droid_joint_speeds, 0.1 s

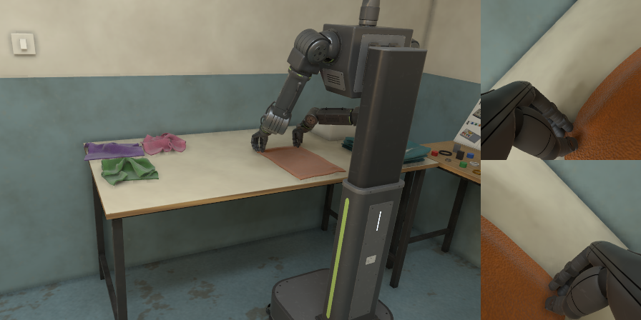R joints 19 11 -36 69 -3 -49 40, 542 -108 16, 0 0 -100, 100 0 0, 7, tips 12 26 105, 18 45 106, 3 46 106, -11 42 103, -23 44 92. L joints 18 10 -36 71 -4 -49 40, 534 105 15, 0 0 -100, -100 0 0, 7, tips 13 -24 105, 18 -43 106, 4 -44 106, -11 -43 103, -23 -45 92. Torso joints 871. Base. Camera -1069 1045 658, 83 -43 -36, -44 -90 6

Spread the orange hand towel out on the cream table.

[0.00, 0.00, 0.00, 0.00, 0.00, 0.00, 0.00, 1.00, 0.000, 0.000, 0.000, 0.001, -0.010, -0.003, 0.000, -0.021, -0.001, 0.000, 0.000, 0.000, 0.002, -0.010, 0.001, 0.00, 0.00, 0.00, 0.00, 0.00, 0.00, 0.00, 0.99, 0.000, 0.000, 0.000, 0.000, 0.000, 0.000, 0.000, 0.020, -0.001, 0.000, 0.010, 0.001, -0.001, 0.016, 0.000, 0.000, 0.000, 0.000, 0.00]
